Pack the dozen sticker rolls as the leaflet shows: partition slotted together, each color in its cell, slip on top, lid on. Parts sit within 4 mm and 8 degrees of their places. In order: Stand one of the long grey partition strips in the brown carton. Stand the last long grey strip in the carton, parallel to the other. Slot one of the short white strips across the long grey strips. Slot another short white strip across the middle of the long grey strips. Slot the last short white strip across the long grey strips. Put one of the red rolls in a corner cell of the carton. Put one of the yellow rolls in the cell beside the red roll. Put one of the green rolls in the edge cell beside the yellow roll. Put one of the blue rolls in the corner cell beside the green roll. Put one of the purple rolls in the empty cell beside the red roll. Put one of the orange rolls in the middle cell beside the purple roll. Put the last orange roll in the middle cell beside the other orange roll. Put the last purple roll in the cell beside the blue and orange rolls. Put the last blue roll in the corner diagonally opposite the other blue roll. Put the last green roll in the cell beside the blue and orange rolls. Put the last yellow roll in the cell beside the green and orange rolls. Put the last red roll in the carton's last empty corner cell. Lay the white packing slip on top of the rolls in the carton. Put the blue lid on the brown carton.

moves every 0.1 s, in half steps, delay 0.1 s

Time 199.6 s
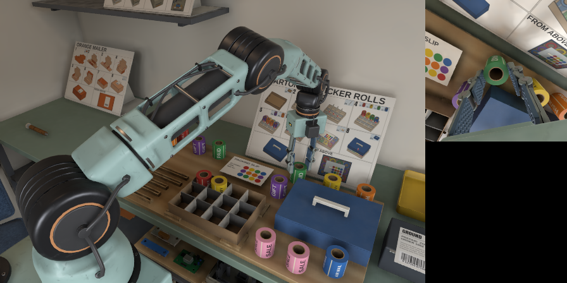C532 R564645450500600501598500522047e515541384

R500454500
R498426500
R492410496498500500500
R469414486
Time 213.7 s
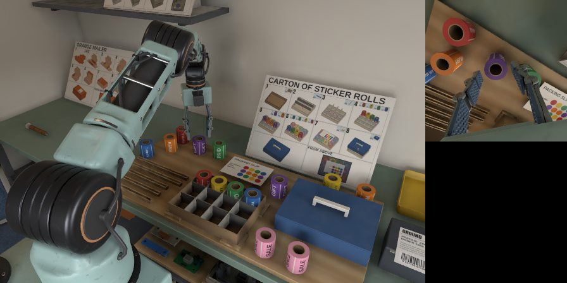C532 R483641494499600501598501521060e477543410

R498520500
R500512500
hold
hold
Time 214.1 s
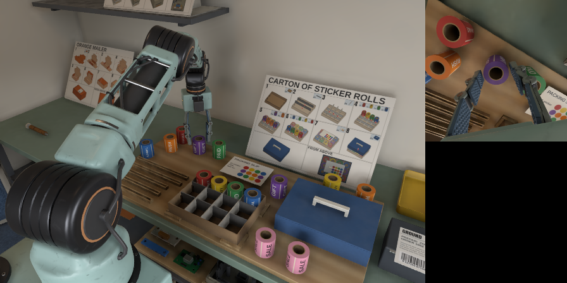C532 R483645494499600501598501521056e477545411

R500500500500500500479
hold
hold
hold
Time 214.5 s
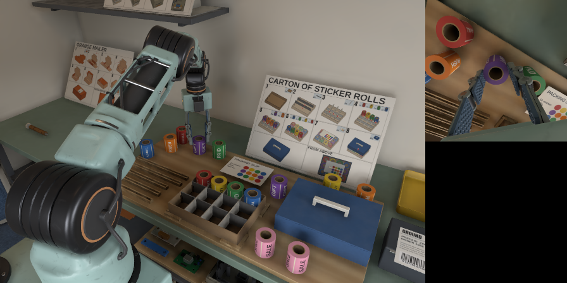C532 R483645494499600501598501521047e477545411

hold
hold
R500476500
R500448500
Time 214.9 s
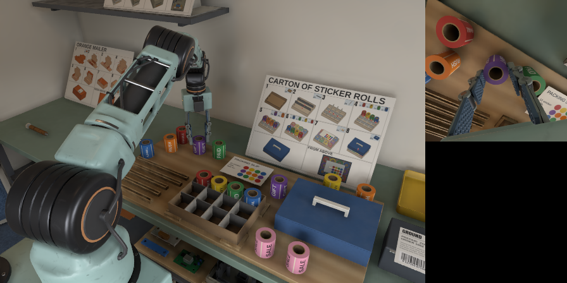C532 R483645494499600501598501521047e477545411

R500416496
R499404486
R500416454
R498442420
